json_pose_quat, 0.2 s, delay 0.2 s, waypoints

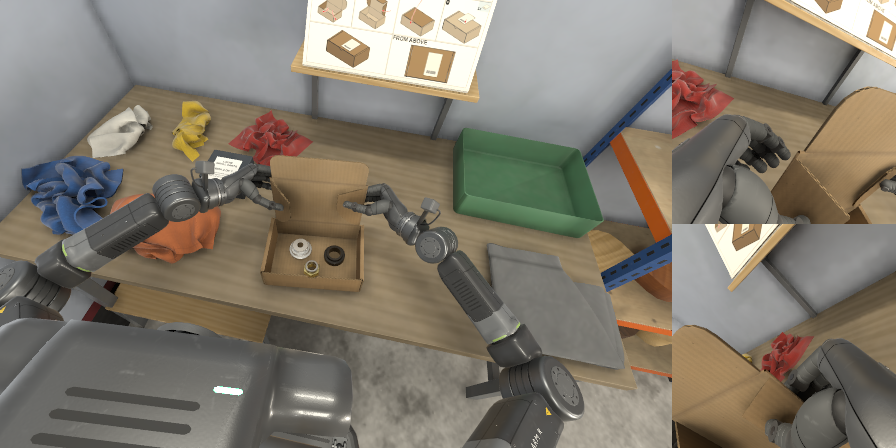R 589 -46 172, -4 98 -17, 100 3 -4, 4, tips 14 27 123, 21 46 124, 3 46 124, -12 47 122, -28 48 109. L 568 113 167, 9 -88 -47, -99 -11 0, 58, tips 14 -8 124, 21 -80 125, 4 -80 125, -12 -81 122, -28 -83 109. Base. Camera 133 -66 734, 55 6 -83, 19 -98 6
{"right": {"position": [0.589, -0.046, 0.172], "rotation": [0.472, -0.540, -0.541, -0.439], "gripper": 0.004, "thumb": [0.014, 0.027, 0.123], "index": [0.021, 0.046, 0.124], "middle": [0.003, 0.046, 0.124], "ring": [-0.012, 0.047, 0.122], "little": [-0.028, 0.048, 0.109]}, "left": {"position": [0.568, 0.113, 0.167], "rotation": [0.343, 0.639, -0.573, 0.382], "gripper": 0.058, "thumb": [0.014, -0.008, 0.124], "index": [0.021, -0.080, 0.125], "middle": [0.004, -0.080, 0.125], "ring": [-0.012, -0.081, 0.122], "little": [-0.028, -0.083, 0.109]}, "base": [0.000, 0.000, 0.000]}

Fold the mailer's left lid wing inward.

{"right": {"position": [0.589, -0.047, 0.166], "rotation": [0.471, -0.544, -0.541, -0.435], "gripper": 0.000, "thumb": [0.011, 0.041, 0.120], "index": [0.020, 0.040, 0.122], "middle": [0.005, 0.040, 0.120], "ring": [-0.013, 0.047, 0.122], "little": [-0.029, 0.048, 0.109]}, "left": {"position": [0.591, 0.106, 0.170], "rotation": [0.334, 0.653, -0.555, 0.392], "gripper": 0.041, "thumb": [0.018, -0.014, 0.125], "middle": [0.004, -0.081, 0.126], "ring": [-0.012, -0.080, 0.122], "little": [-0.027, -0.082, 0.109]}, "base": [0.000, 0.001, -0.001]}
